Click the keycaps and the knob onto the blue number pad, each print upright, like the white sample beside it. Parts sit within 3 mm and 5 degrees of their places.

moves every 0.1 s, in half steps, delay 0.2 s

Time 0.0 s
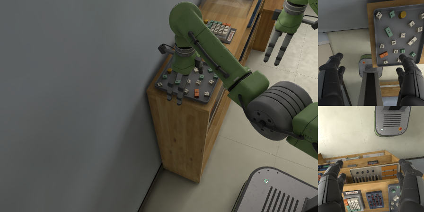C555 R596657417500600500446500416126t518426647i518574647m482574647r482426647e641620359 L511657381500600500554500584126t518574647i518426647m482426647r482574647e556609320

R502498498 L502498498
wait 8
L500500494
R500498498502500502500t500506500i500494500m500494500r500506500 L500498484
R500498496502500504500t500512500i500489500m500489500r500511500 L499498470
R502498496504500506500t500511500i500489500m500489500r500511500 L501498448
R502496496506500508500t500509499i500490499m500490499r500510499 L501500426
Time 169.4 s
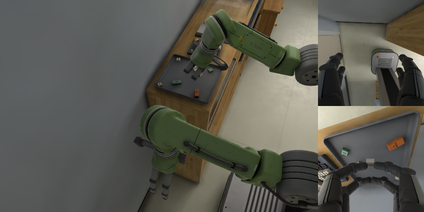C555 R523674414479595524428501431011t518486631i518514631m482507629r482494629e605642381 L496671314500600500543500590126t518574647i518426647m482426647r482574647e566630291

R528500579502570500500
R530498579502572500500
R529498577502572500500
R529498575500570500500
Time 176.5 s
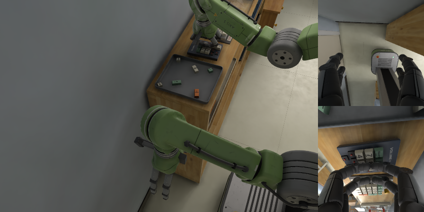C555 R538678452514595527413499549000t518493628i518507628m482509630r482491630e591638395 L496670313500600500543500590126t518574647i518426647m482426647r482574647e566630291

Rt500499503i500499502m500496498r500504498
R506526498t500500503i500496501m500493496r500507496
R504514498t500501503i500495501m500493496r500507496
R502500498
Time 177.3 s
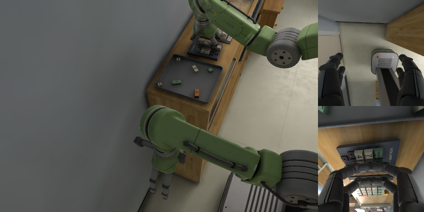C555 R538678452515595526413500549000t518493628i518506628m482506628r482494628e591638395 L495671314500600500543500590126t518574647i518426647m482426647r482574647e566630291

hold
hold
hold
hold
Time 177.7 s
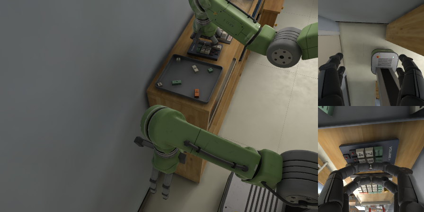C555 R538676452515595527413500549002t518491630i518509631m482509630r482491630e591637395 L496670314500600500543500590126t518574647i518426647m482426647r482574647e566630291

hold
R496498490500490500500t500494500i500505500m500506500r500494500
R488496476500476500500t500493500i500507500m500507500r500493500
R477498456500458500500
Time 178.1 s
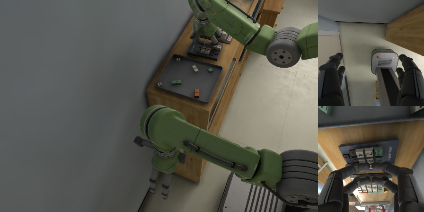C555 R538676452515595527413500549002t518491630i518509631m482509630r482491630e591637395 L496671314500600500543500590126t518574647i518426647m482426647r482574647e566630291

R467498443500444500500
R461498433500436500500
R459500429500434500500
R461512433500438500500
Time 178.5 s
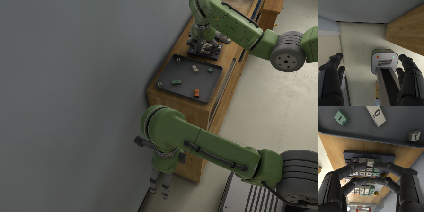C555 R531675442506595530401500517016t518484630i518516631m482515630r482484630e594640389 L496670314500600500543500590126t518574647i518426647m482426647r482574647e566630291

R467522441500446502500
R477520456498460502500
R487514472498476500500
R494506488500488500500
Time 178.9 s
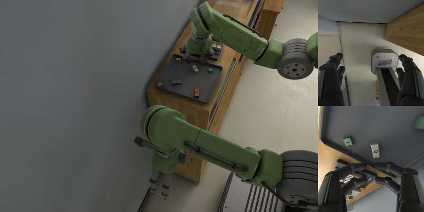C555 R523678429492595530403500474016t518484630i518516631m482516630r482484630e597642385 L496671314500600500543500590126t518574647i518426647m482426647r482574647e566630291

R498502496
hold
hold
hold
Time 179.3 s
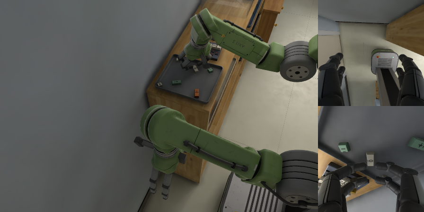C555 R521680427490595529406501467016t518484630i518516631m482516630r482484630e597642384 L496671314500600500543500590126t518574647i518426647m482426647r482574647e566630291

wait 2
R504508500
R504518500498500502500
R504518500
R502508500
R502502500
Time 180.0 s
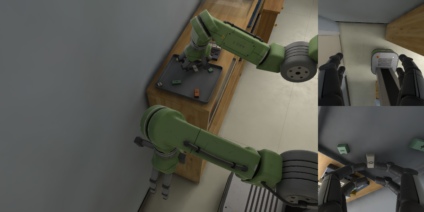C555 R522682427490595529406500467016t518484630i518516631m482516630r482484630e598643384 L496671314500600500543500590126t518574647i518426647m482426647r482574647e566630291

hold
hold
R502500498t500504500i500497500m500498500r500502500
Rt500506500i500495500m500495500r500505500
Ri500495500
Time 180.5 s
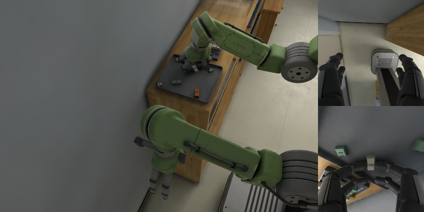C555 R522683427489595529406499467016t518484630i518516631m482516630r482484630e599643384 L496671314500600500543500590126t518574647i518426647m482426647r482574647e566630291

Rt500499500i500499500m500495500r500505500
Rm500495500r500505500
Rm500495500r500505500
Ri500500499m500495500r500505500
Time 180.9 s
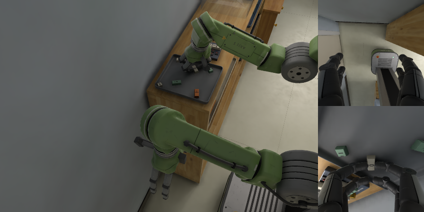C555 R522683426489595529406499467012t518486631i518515631m482509630r482490630e599643384 L496671314500600500543500590126t518574647i518426647m482426647r482574647e566630291

Rt500502499i500497498m500499499r500501499
Rt500503499i500495498m500498498r500502498
hold
Rt500504498m500497498r500503498
R502496500i500495498
R502492500
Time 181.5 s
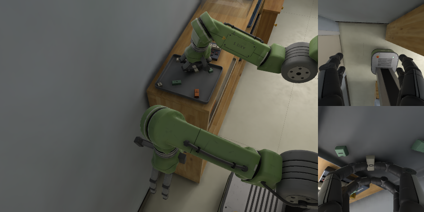C555 R522683426489595529406499467012t518486631i518514631m482507630r482493630e599643384 L496671314500600500543500590126t518574647i518426647m482426647r482574647e566630291

Rm500498499r500502499
hold
hold
R502490498
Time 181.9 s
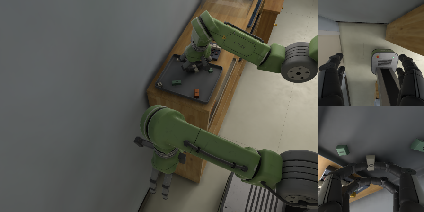C555 R522682427489595529406499467012t518486631i518514631m482506629r482493629e599643384 L496671314500600500543500590126t518574647i518426647m482426647r482574647e566630291

R504480500
R512470508500508500500
R526464517500520500500
R547468529500536500500
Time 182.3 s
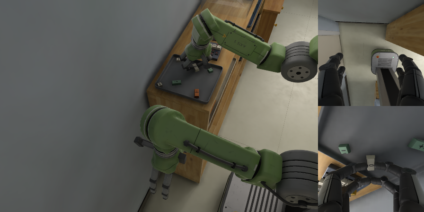C555 R523679427490595529405499469012t518486631i518514631m482506629r482493629e598642384 L496671314500600500543500590126t518574647i518426647m482426647r482574647e566630291

R563480539500550500500
R573490547502558500500
R577496549502560500500
R571498545500556502500
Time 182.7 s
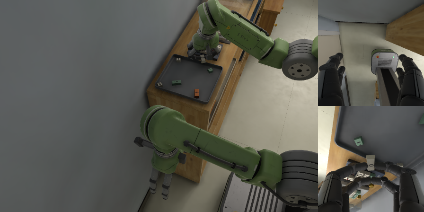C555 R535674435499595531400499501012t518486631i518514631m482506629r482493629e601642385 L496671314500600500543500590126t518574647i518426647m482426647r482574647e566630291

R563500537500550500500
R545498527502536500500
R528496515502522500500
R514496506500510500500
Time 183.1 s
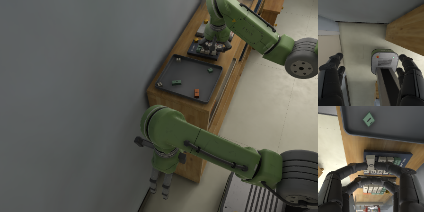C555 R547674442508595529406498533012t518486631i518514631m482506629r482493629e603642386 L496671314500600500543500590126t518574647i518426647m482426647r482574647e566630291

R506498502500504498500
Re502490498
hold
hold
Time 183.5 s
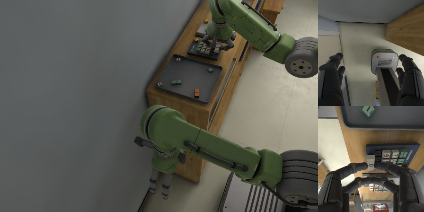C555 R549674444511595529408498540012t518486631i518514631m482506629r482493629e603641387 L496671314500600500543500590126t518574647i518426647m482426647r482574647e566630291

hold
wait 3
R502508498500500502500
R502516498500500504500
R502518500
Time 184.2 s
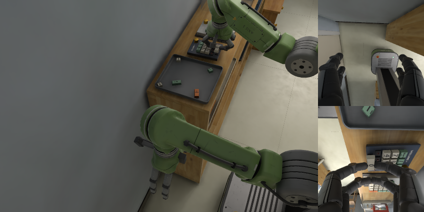C555 R549674444511595529408498540012t518486631i518514631m482506629r482493629e603641387 L496671314500600500543500590126t518574647i518426647m482426647r482574647e566630291

R502516500
R502510500
R502506498
hold
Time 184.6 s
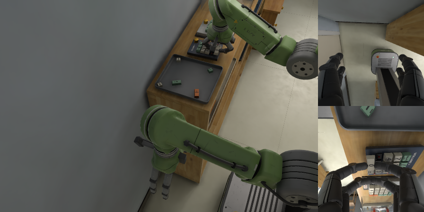C555 R549678444509595529408497540012t518486631i518514631m482506629r482493629e605643386 L496671314500600500543500590126t518574647i518426647m482426647r482574647e566630291

hold
hold
Rt500502500i500497499m500499500r500501500
Rt500501500i500499500m500499500r500501500
Rt500499500i500501500m500501500r500499500
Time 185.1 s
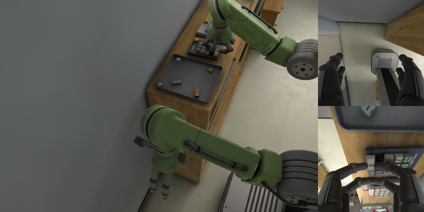C555 R549678444509595529408497540012t518486631i518514631m482507630r482493630e605643386 L496671314500600500543500590126t518574647i518426647m482426647r482574647e566630291

Rt500498500i500502500m500502500r500498500
Rt500497500i500503500m500503500r500497500
R502498500t500497500i500503500m500504500r500496500
R500490500500500498500t500499499i500501499m500507500r500493500
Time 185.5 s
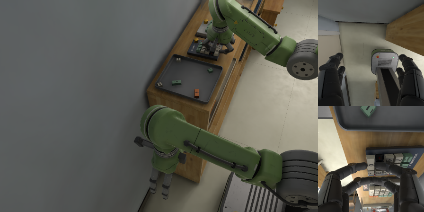C555 R549678444509595529408497540014t518485631i518516631m482508630r482492630e605643386 L496671314500600500543500590126t518574647i518426647m482426647r482574647e566630291

R500484500498500496500
R500486498498500496500i500499500
Ri500499500
R502498500500500498500m500501501r500499501
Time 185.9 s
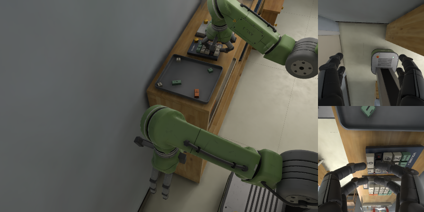C555 R549676444511595529408499540018t518483630i518517631m482514630r482486630e604642387 L496671314500600500543500590126t518574647i518426647m482426647r482574647e566630291

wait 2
R502498498
Rt500503501i500497500m500497500r500503500
Rt500505501i500495500m500495500r500505500
R502500500t500505500i500495500m500495500r500505500
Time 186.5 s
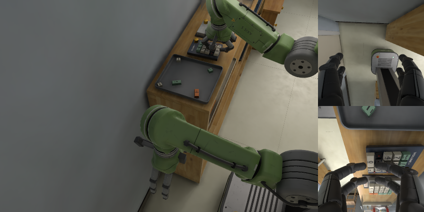C555 R549676444512595528408500540017t518483630i518516631m482516631r482484631e603641387 L496671314500600500543500590126t518574647i518426647m482426647r482574647e566630291

R502502500t500500499i500499499m500499499r500501499
Rt500502499i500496498m500496498r500504498
R502500500t500501500i500498500m500499500r500501500
R502500500t500500499i500498500m500498500r500502500
